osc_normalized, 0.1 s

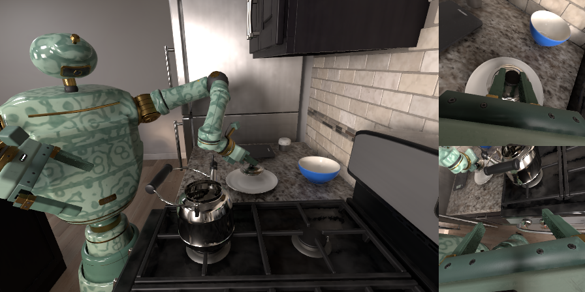R 433 -97 1136, 17 73 -66, 82 -47 -31, 110. L 465 440 1011, 25 76 -60, 95 -31 1, 25. Camera 919 -151 1362, -68 64 -36, 70 72 -5

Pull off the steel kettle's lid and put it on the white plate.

[0.000, 0.000, 0.000, 0.000, 0.000, 0.000, -1.00, 0.000, 0.003, -0.010, 0.000, 0.000, 0.000, 1.00]
